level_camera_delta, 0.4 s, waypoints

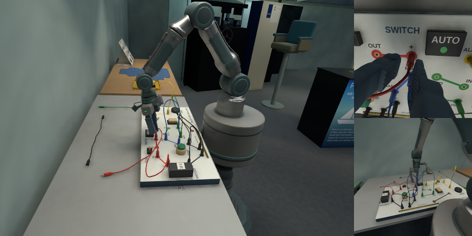R -73 543 966, 22 97 -6, 15 2 99, 20. Base. Camera 629, 3 44 90, 100 -7 0

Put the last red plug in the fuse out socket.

R475444491491535506535 B500501500
